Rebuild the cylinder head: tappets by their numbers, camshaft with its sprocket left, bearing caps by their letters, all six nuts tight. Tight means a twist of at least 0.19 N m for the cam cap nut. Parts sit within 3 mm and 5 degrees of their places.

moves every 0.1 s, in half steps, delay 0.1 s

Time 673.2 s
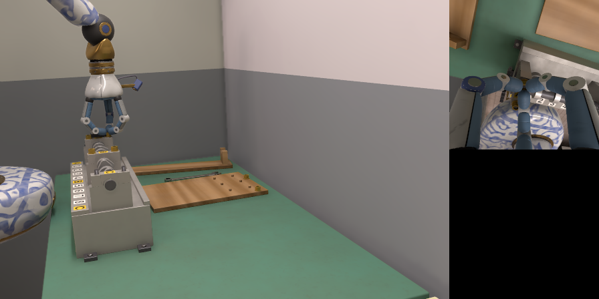C513 R427553524499600500500500400007t500489632i509506632m490506632e380441480

R502500501500568500500t500501499i499499499m502499499
R500500500500528500500t500499500i501500500m499500500
R500500500498494499500t500498500
R502500501498468499500t500497500i502501500m498501500
R500500500500434500500t500497500i503502500m497501500
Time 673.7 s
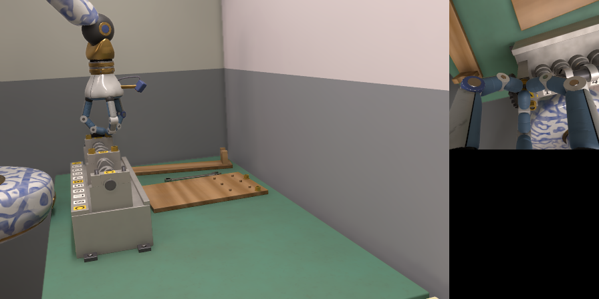C513 R427553524499600499455499411008t500488632i510506632m489506632e380441480

R500498500502406501500t500497500i503502500m496502500
R500498500500394500500
R500500500500394500500t500498500m499501500
R500500500500394500500i501500500
R501500498500392500500t500499501i501500501
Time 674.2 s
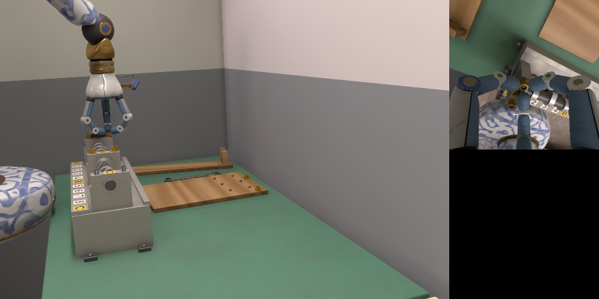C513 R427553524499600499536500407016t500484632i513508632m485508632e380441480

R501500498500392500500
R500500500500392500500
R500498500499392502500
R500498500499392502500
R500500500502392501500
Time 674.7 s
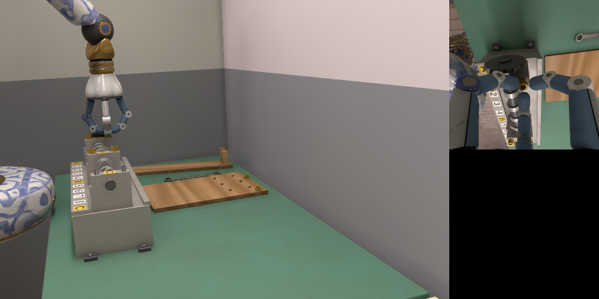C513 R427552524499600499598500482018t500483633i514508633m485508632e380441479

R500500500502394501500
R500500500500394500500
R500500500500392500500
R500500500500392500500
R500500500500392500500
